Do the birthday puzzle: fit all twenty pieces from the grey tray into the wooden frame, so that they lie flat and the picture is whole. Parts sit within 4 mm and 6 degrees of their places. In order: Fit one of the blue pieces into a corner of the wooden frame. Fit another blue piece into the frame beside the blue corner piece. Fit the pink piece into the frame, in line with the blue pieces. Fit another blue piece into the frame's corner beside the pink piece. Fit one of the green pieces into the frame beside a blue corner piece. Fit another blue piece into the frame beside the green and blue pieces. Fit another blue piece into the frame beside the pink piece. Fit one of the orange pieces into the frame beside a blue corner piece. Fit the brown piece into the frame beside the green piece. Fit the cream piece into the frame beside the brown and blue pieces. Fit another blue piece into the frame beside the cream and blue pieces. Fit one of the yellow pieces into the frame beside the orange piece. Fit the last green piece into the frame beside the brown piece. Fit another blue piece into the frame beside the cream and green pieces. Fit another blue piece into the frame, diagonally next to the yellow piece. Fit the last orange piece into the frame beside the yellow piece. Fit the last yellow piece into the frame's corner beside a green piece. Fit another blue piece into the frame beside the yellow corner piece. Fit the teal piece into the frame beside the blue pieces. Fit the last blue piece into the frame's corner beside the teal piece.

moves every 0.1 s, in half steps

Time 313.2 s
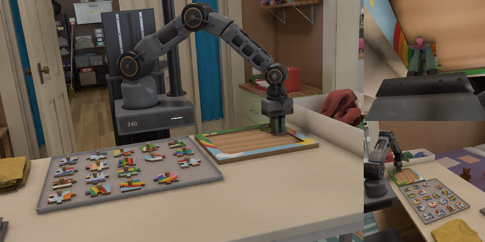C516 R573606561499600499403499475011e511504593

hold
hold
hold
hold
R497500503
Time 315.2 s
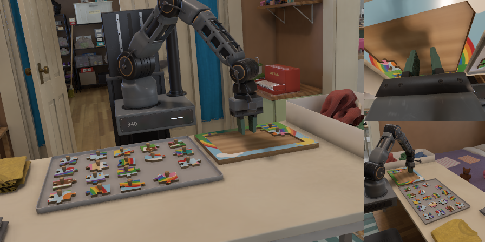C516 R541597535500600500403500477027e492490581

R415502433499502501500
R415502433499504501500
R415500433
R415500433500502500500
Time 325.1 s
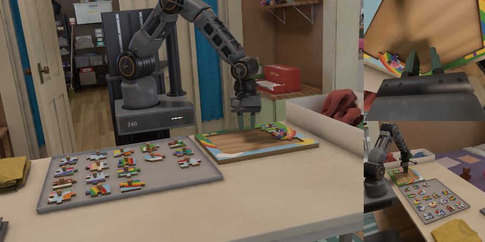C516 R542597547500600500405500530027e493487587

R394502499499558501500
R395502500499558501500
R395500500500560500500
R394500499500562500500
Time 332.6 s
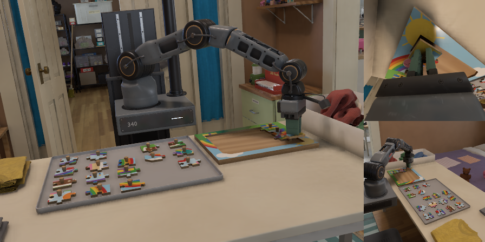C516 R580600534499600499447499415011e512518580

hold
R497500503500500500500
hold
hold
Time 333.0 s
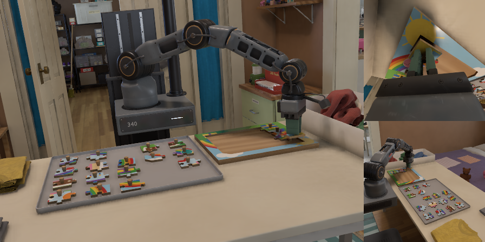C516 R580600534500600499447499415011e512518580

R496512504
R496522504
R496522504
R496516504
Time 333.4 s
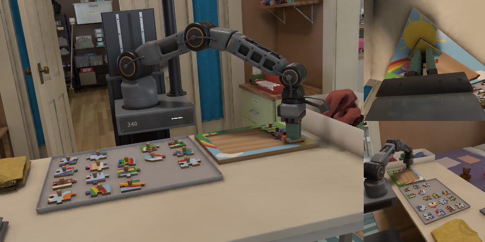C516 R580604534500600499447499415011e513520580

R496512504
R496510504
R497510503
R496512504
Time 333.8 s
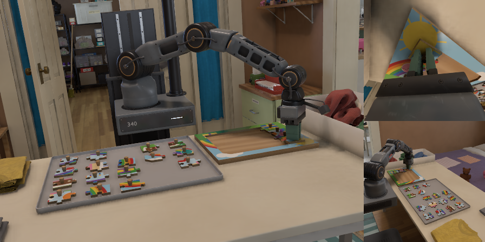C516 R579605534500600499447499415011e513520580

hold
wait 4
R496504504
R496496504
R496494504501498501500
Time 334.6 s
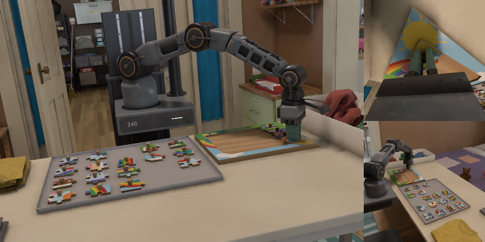C516 R579605534500600499447499415011e513520580

hold
hold
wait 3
R497502503
R497504506500502500500
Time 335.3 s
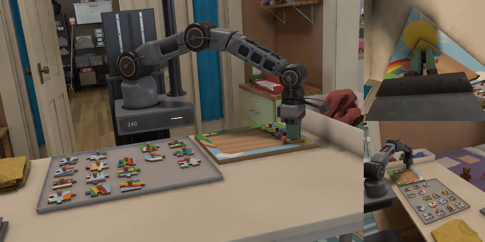C516 R579604534499600500448499414011e513520580

R496508504
R496510504
R496508504
R496506504
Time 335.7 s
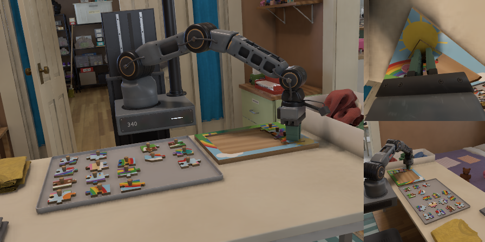C516 R579606535499600500447499415011e513521580

R497504503
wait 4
R496502504500500500516
hold
hold
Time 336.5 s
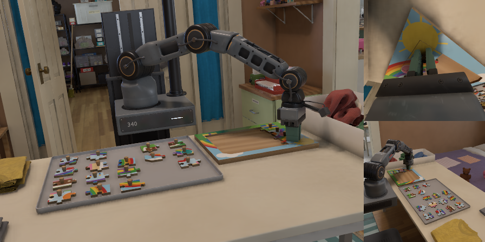C516 R579606534499600500448500415011e513521580

hold
hold
hold
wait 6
R497500506
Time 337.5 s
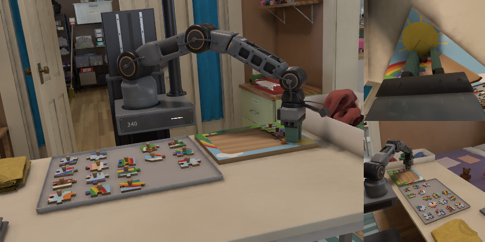C516 R579606535499600500448500415027e513521580

hold
hold
hold
R489472503
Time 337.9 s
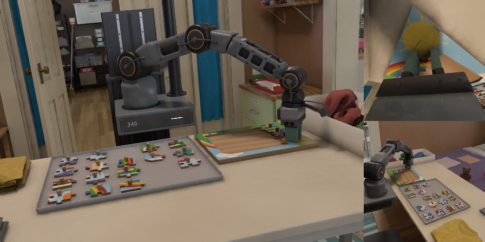C516 R579606535499600500448500415027e513521580

R476446505
R444450510
R410474514
R393488517500498500500
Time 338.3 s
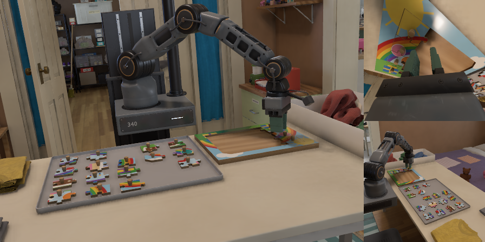C516 R565597536500600500448500415027e506505582

R389496516
R390502517
R390502517500500503500
R387500517
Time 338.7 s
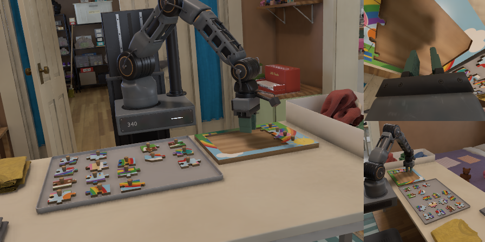C516 R541597540500600500449500414027e494490584

R387500517500498503500
R390502517
R391502516500498503500
R389502516
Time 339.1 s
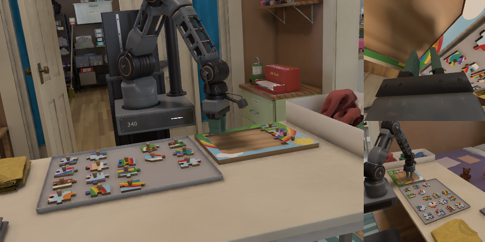C516 R517597543499600500450499413027e482481586

R390502517501498501500
R390500517
R391500516500500503500
R391502516502498504500
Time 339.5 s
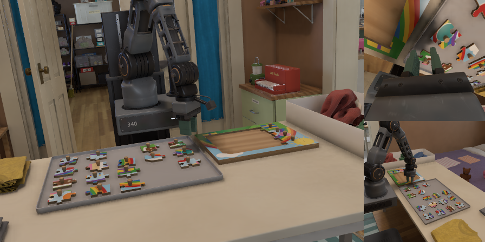C516 R496597546498600501451500413027e470475588

R390502517
R391502516
R396502514
R408506512
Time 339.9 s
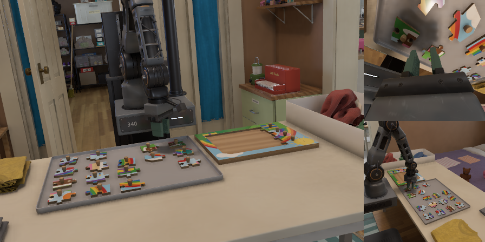C516 R470597550498600502451500413027e460471590

R424510511
R448518508
R470522505
R486516503
